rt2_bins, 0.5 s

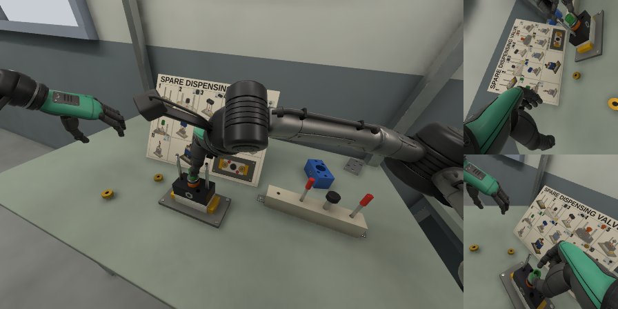R 492 -29 137, 13 30 -95, 99 -10 11, 11, tips 15 28 124, 16 64 126, 7 45 62, -10 43 56, -22 42 51. L 672 208 136, 39 1 -92, -21 97 -8, 70, tips 15 -5 125, 21 -89 126, 4 -89 125, -12 -90 122, -28 -91 109. Base. Head -16 22. Camera 206 -25 376, 77 -25 -59, -26 -96 7

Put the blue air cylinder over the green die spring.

0 129 97 177 124 126 92 208 128 125 128 128 132 128 128 127 136 128 126 135 128 127 132 128 128 128 128 128 128 70 128 128 128 128 128 128 128 128 128 128 128 128 128 128 128 128 128 128 128 128
